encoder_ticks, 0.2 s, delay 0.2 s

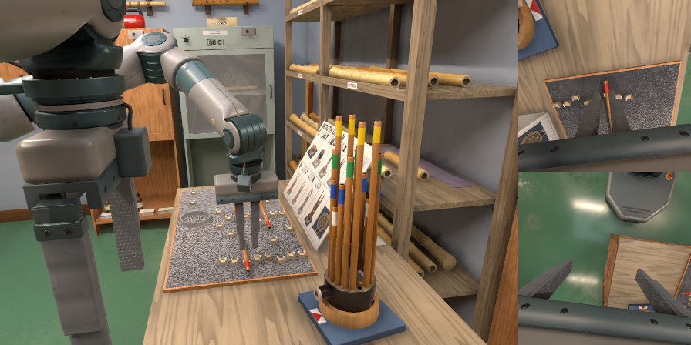R joints 111 50 -88 123 -68 97 -105, 469 -231 278, 0 0 -100, 0 100 0, 128. L joints 111 25 -126 96 -77 70 -27, 632 185 91, 0 14 -99, -100 0 0, 17. Torso joints 618. Base. Camera 567 -526 489, 13 94 -31, 99 -14 -3
3317,2612,1043,3453,1270,3153,858,128,3306,2335,615,3140,1173,2840,1736,17,618,0,0,2048

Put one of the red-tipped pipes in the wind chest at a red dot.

3318,2613,1044,3452,1272,3154,858,128,3271,2326,616,3139,1135,2846,1760,17,616,0,0,2048
